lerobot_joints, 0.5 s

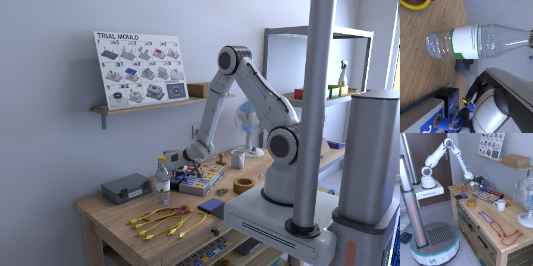R joints 9 40 119 -8 -42 -42, 715 -84 68, 55 -49 -68, 66 75 -1, 9, tips 24 45 154, 25 89 156, 9 61 105, -14 57 93, -30 56 84. Torso joints 555. Base. Camera -327 843 641, 66 -71 -25, -74 -68 0
{"j1.pos": 9.0, "j2.pos": 39.7, "j3.pos": 119.0, "j4.pos": -8.2, "j5.pos": -42.2, "j6.pos": -42.1, "grip.pos": 7, "thumb_x.pos": 24.3, "thumb_y.pos": 44.6, "thumb_z.pos": 154.2, "index_x.pos": 24.8, "index_y.pos": 88.6, "index_z.pos": 156.4, "middle_x.pos": 9.1, "middle_y.pos": 61.4, "middle_z.pos": 104.9, "ring_x.pos": -13.9, "ring_y.pos": 57.0, "ring_z.pos": 93.3, "little_x.pos": -30.1, "little_y.pos": 55.6, "little_z.pos": 84.3, "t1.pos": 554.5, "forward.pos": 0.0, "left.pos": 0.0, "turn_left.pos": 0.0}

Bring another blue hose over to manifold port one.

{"j1.pos": 9.1, "j2.pos": 38.6, "j3.pos": 119.1, "j4.pos": -9.0, "j5.pos": -41.6, "j6.pos": -41.5, "grip.pos": 7, "thumb_x.pos": 24.2, "thumb_y.pos": 43.9, "thumb_z.pos": 154.7, "index_x.pos": 24.5, "index_y.pos": 88.3, "index_z.pos": 156.5, "middle_x.pos": 9.1, "middle_y.pos": 62.0, "middle_z.pos": 106.1, "ring_x.pos": -14.0, "ring_y.pos": 57.0, "ring_z.pos": 93.7, "little_x.pos": -30.1, "little_y.pos": 55.8, "little_z.pos": 84.8, "t1.pos": 554.5, "forward.pos": 0.0, "left.pos": -0.2, "turn_left.pos": 0.0}
